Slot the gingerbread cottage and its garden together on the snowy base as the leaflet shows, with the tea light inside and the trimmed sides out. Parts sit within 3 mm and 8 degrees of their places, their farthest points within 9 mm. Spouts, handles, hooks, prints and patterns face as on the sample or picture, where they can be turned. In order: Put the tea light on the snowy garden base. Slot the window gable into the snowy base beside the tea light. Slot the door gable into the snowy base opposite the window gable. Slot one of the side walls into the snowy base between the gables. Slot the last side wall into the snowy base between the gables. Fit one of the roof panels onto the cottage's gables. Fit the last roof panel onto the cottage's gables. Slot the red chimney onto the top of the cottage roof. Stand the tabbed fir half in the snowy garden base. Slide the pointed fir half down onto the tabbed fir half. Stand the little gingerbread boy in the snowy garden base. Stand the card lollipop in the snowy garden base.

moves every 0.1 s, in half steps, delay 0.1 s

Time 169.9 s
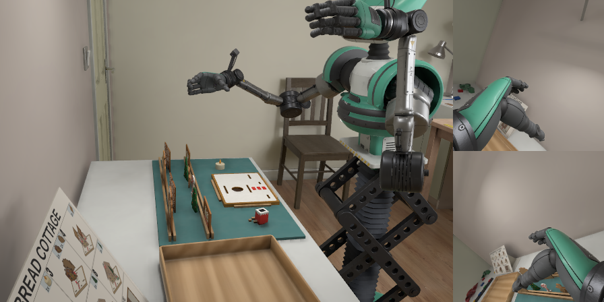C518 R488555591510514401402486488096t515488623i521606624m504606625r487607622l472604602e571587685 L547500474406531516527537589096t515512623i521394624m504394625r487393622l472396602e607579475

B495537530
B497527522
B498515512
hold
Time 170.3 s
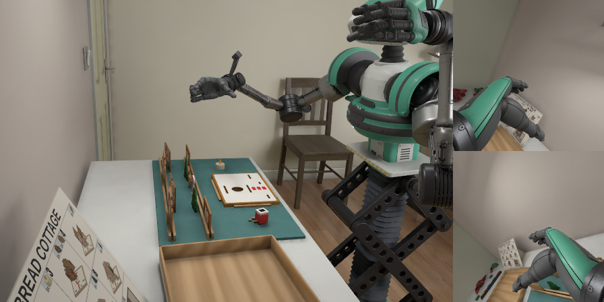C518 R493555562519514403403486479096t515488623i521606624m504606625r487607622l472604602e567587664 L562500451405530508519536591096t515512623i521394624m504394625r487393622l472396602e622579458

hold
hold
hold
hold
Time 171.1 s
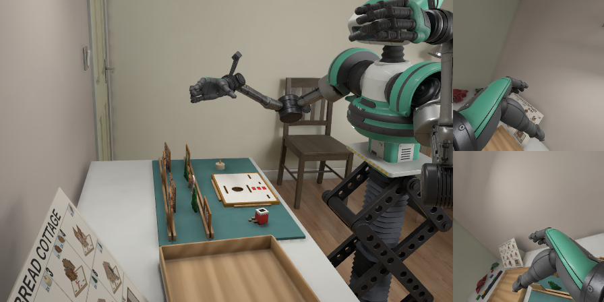C518 R493555561519514403403486479096t515488623i521606624m504606625r487607622l472604602e567587663 L563500450405531507518537591096t515512623i521394624m504394625r487393622l472396602e623579456

hold
hold
Lr500502501
Li501500500m501500500r500525500l501510505
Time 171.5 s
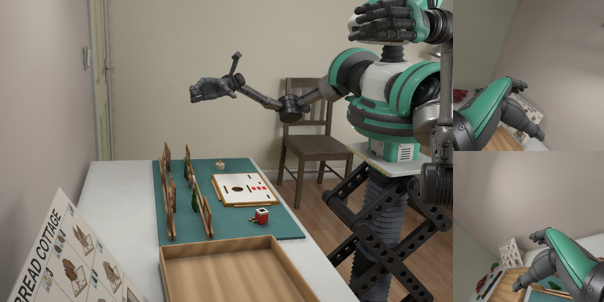C518 R493555561519514403403486479096t515488623i521606624m504606625r487607622l472604602e567587663 L563500450405531507518537591096t515512623i521394624m504394625r487393622l472396602e623579456

Li502500500m502500500r501555484l504540505
Li502500500r502559458l507562483
Lr502537446l506551456
Lr502512463l503524457
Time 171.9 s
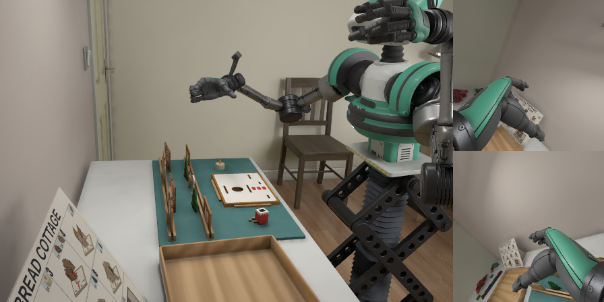C518 R493555561519514403403486479096t515488623i521606624m504606625r487607622l472604602e567587663 L563500451405531507518537591096t515512623i523395624m506394625r489455593l477451598e623579456

Ll500502474
Lr500500496l500500494
Ll501500498
Ri499500500m500491500r500498500 Ll501500498
Ri497500500m500470494r500475500l501490505
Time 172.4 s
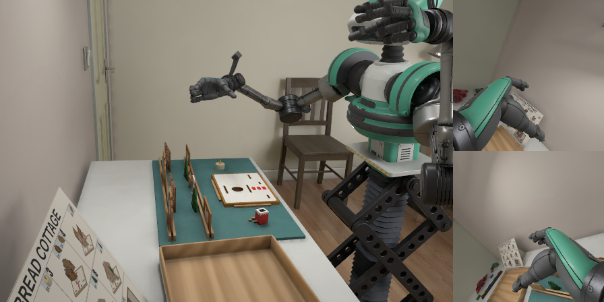C518 R493555561519514403403486479096t515488623i521606624m504606625r487607622l472604602e567587663 L563500451405531507518537591096t515512623i523394624m506394625r490460567l479462562e623579456

Ri495500500m501447474r501445484l504460505
Ri495500500m502450453r502441459l507438483
Rm502471457r502463447l506449456
Rm501491476l503477456
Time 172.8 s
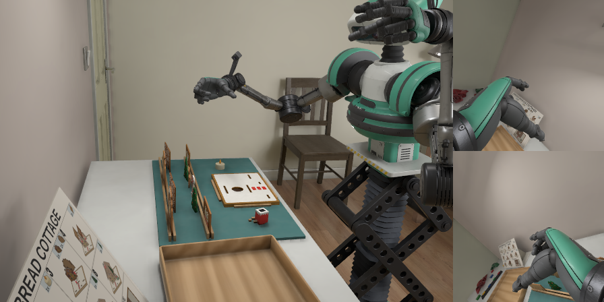C518 R493555561519514403403486479080t515488623i517605624m505561609r488563614l474576610e567587663 L563500451405531507518537591096t515512623i523394624m506394625r490460566l479461560e623579456

Rm500499493l500498476
Rr500500496l500501492
Rm500500499l500501497
Rl501500498
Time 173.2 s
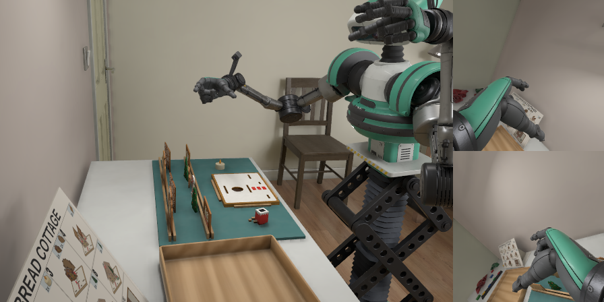C518 R493555561519514403403486479072t515488623i515605624m506544575r490540567l478539562e567587663 L563500451405531507518537591096t515512623i523394624m506394625r490460566l479461560e623579456

Rl501500498
R500498500498500498500
R500492500493500493500
R500480498485500485500e498496502
R498468500474500475500e497490506
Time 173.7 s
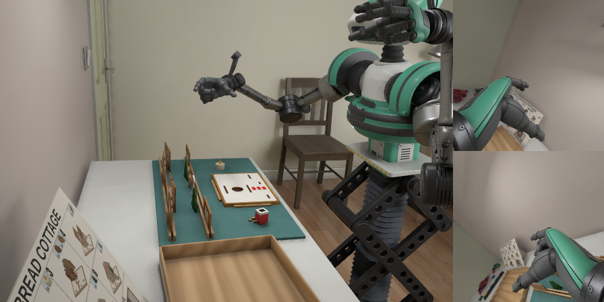C518 R493555561519512403403487479072t515488623i515605624m506544574r490540567l479539560e567587663 L563500451405531507518537591096t515512623i523394624m506394625r490460566l479461560e623579456

R496456501466500465500e495486507
R491448504456498453500e495486507
R486444509446496443500e492484509
R476440518440496433500e492482511
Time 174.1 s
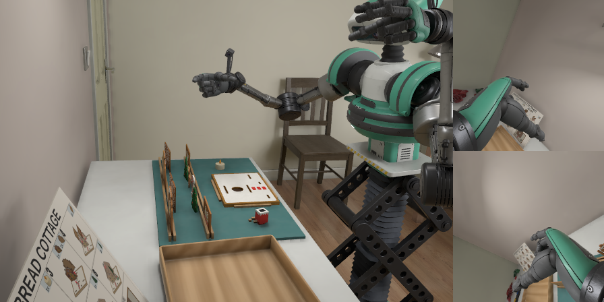C518 R492544561519479404403509479072t515488623i515605624m506544574r490540567l479539559e566585664 L563500451405531507518537591096t515512623i523394624m506394625r490460566l479461560e623579456

R466444526433496424500e492480511
R457448534427494416500e492478511
R446460545422494409500e493476513
R437476553417494404500
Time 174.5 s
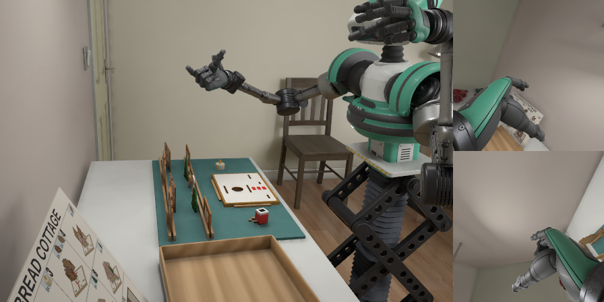C518 R485532567502437422415540466072t515488623i515605624m506544574r490540567l479539559e564581666 L563500451405531507518537591096t515512623i523394624m506394625r490460566l479461560e623579456

R433492560413496403500
R430514566411498403500
R432534568409500405500e497474514
R436552569408502407500e497474514
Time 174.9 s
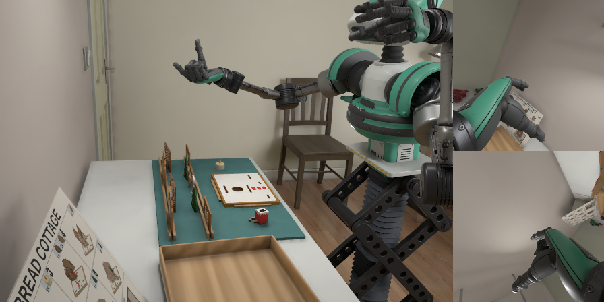C518 R468530582446420474455553428072t515488623i515605624m506544574r490540567l479539559e563576669 L563500451405531507518537591096t515512623i523394624m506394625r490460566l479461560e623579456

R444564566411508413500e497474514
R455574563414512420500e499476514
R466578559419516427500e500476512
R477578553425518434500e502480513
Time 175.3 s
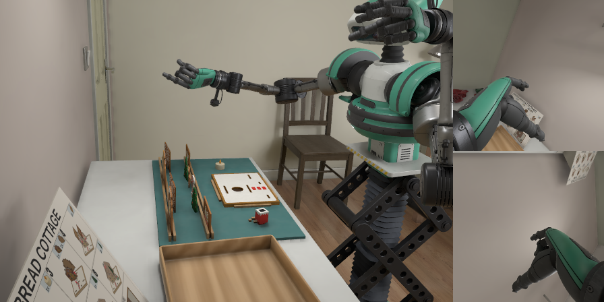C518 R456545597410461518473520406072t515488623i515605624m506544574r490540567l479539559e563571671 L563500451405531507518537591096t515512623i523394624m506394625r490460566l479461560e623579456

R489572547434520442500e500482510
R496564540444520452500e500486508
R500554533454520463500e500486508
R501542525465516471500e501490506
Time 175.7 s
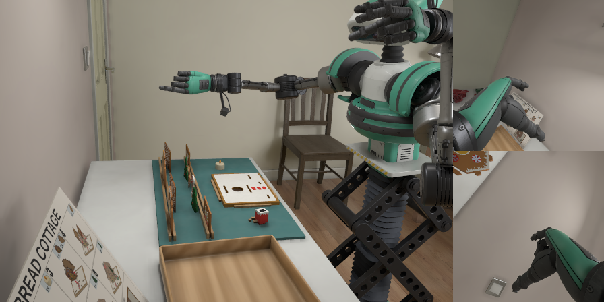C518 R454560606407504536464493407072t515488623i515605624m506544574r490540567l479539559e563568674 L563500451405531507518537591096t515512623i523394624m506394625r490460566l479461560e623579456

R503530517476512479500e501494504
R502516509486506489500e502496502
R503506505495504495500
R502500500
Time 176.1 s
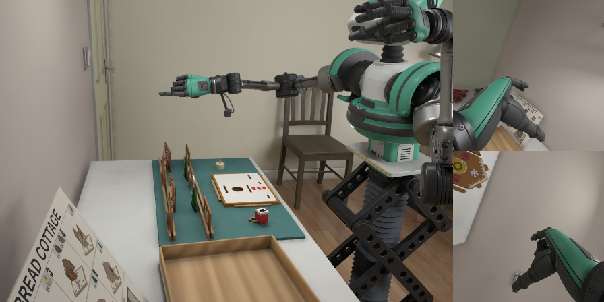C518 R454568610412526541454481413072t515488623i515605624m506544574r490540567l479539559e563566675 L563500451405531507518537591096t515512623i523394624m506394625r490460566l479461560e623579456

R500498500500500500500
hold
hold
hold
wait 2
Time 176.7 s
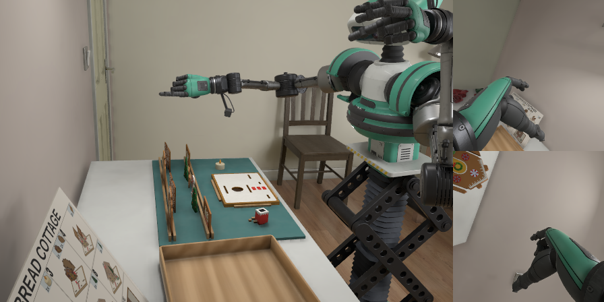C518 R454568610413526541454481413072t515488623i515605624m506544574r490540567l479539559e563566675 L563500451405531507518537591096t515512623i523394624m506394625r490460566l479461560e623579456

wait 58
R504500501496500497500t500502501i500492502 L499506504498502498500t500498501i500505501m500502500
R508502502493498495500t500507502i500487502 L500516508497506495500t500493501i500511501m500508500
R513506505485496491500t500512501i500484501 L499532516494510489500t500489501i501514501m500512500
R519510508478496488500t500513501i500488500 L497546524491514484500t500487501i501512500m500512500
R525512509472494484500i500490500 L498560532488520479500t500488500i500511500m500512500
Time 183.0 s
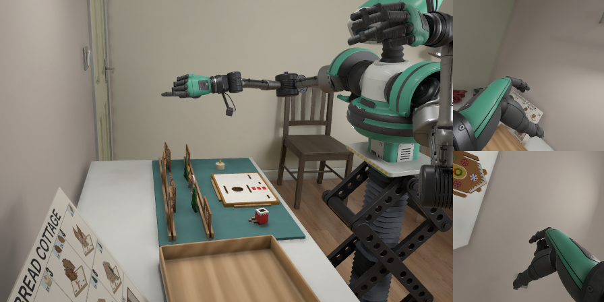C518 R456568610413531538454479414059t515494625i515592626m506544574r490540567l479539559e564566676 L563503452407534510523538590087t515505624i523406626m506401625r490460566l479461560e623581458

R526512511469494482500i500495500 L497570536486524477500t500488500i500511500m500512500
R528514512467494479500t500504499i500495500 L497576538487526475500t500488500i500512500m500512500
R528516512466494477500t500508499i500496500 L494576540487528475500t500488500i500512500m501512500
R528520512466496477500t500509500 L494576540489528475500t500489500i500512500m501512500
